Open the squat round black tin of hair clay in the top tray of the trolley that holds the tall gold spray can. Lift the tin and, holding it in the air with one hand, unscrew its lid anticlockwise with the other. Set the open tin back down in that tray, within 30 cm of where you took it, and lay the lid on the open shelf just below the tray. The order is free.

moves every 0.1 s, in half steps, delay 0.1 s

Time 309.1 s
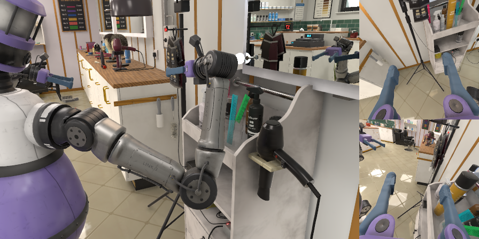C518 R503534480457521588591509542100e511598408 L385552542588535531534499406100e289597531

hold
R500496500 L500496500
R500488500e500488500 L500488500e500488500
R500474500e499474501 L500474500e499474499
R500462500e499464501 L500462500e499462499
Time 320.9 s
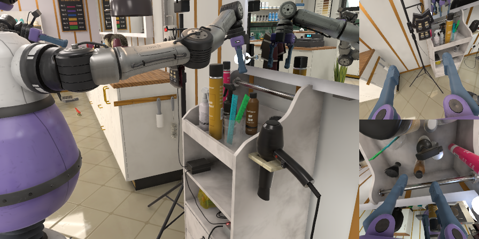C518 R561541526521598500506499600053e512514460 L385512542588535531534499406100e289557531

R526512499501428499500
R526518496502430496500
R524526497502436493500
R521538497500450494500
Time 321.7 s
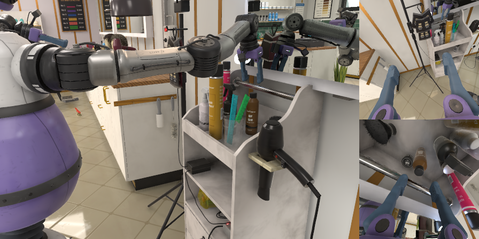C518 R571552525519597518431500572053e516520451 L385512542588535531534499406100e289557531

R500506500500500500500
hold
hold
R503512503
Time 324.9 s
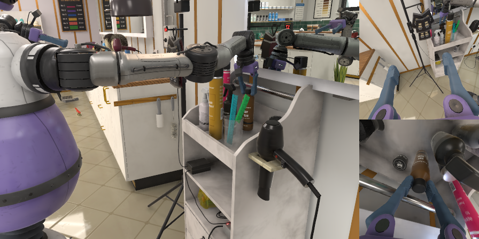C518 R568566533518597518430500572028e514524457 L385512542588535531534499406100e289557531

R491508511
R496510504
R499508501
R500504500
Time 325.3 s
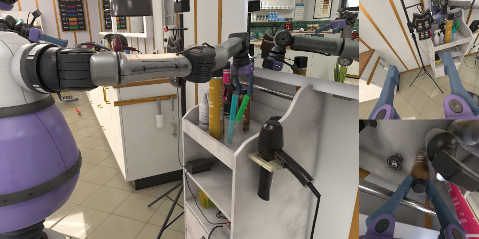C518 R566568536519597518430500572028e513525458 L385512542588535531534499406100e289557531

R499504499500500500515
R499502499
hold
hold
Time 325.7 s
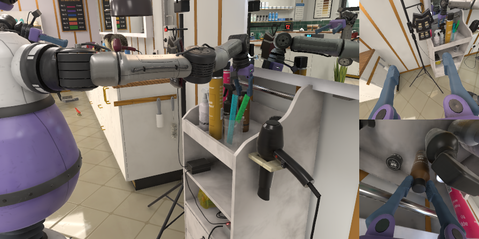C518 R566569536519597518430500572035e514526458 L385512542588535531534499406100e289557531

hold
hold
hold
Re503484497
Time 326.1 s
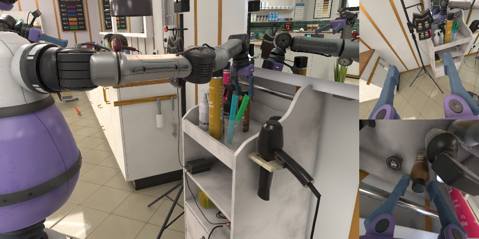C518 R566569536519597518430500572043e514526458 L385512542588535531534499406100e289557531

hold
Re502476496 Le501500499
Re500472497
Re500472500
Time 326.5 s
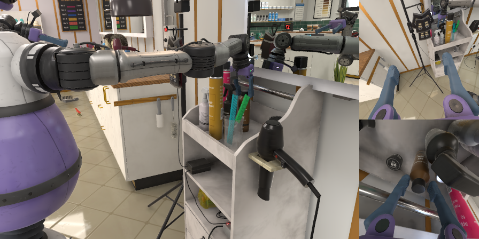C518 R566569536519597518431500572043e514522458 L385512542588535531534499406100e289557531

Re500478500
Re499474501
Re498474504
Re497476503
